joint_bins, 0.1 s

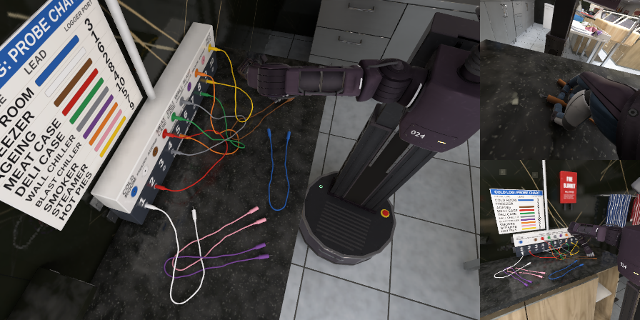R joints 93 63 124 82 -140 -76 165, -31 -496 0, -41 7 -91, 16 99 0, 1, tips 15 29 90, 17 47 91, 5 37 54, -8 33 49, -18 34 44. Torso joints 737. Base. Camera 758 -249 903, -43 -25 -87, -45 89 -3

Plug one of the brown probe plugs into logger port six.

135 119 113 139 134 128 117 0 128 126 129 128 130 129 128 128 128 128 128 128 128 128 128 128 128 128 128
